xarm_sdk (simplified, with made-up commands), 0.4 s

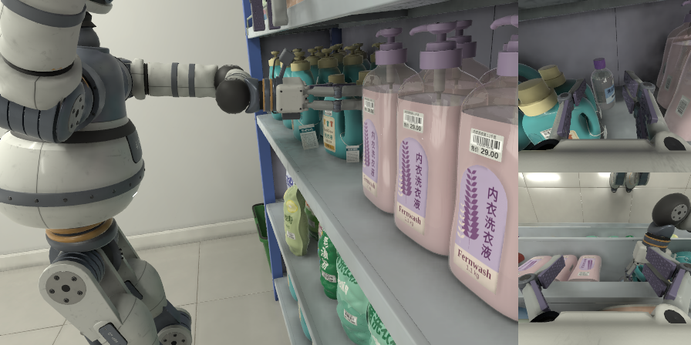R 359 -190 1129, 0 0 -100, 0 100 0, 120. L 520 -72 1000, 99 -13 -8, -13 -98 -13, 62. Camera 260 -804 1111, 8 94 -32, 99 -12 -10
right.set_servo_cartesian([358.6, -190.4, 1129.2, -179.9, 0.0, 180.0])
right.set_gripper_position(850)
left.set_servo_cartesian([519.7, -71.9, 1000.4, -120.4, -81.4, -67.1])
left.set_gripper_position(437)

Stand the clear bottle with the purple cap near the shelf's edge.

right.set_servo_cartesian([358.7, -190.5, 1129.1, -180.0, 0.0, 180.0])
left.set_servo_cartesian([545.2, -73.4, 1006.9, -174.2, -86.1, -4.6])
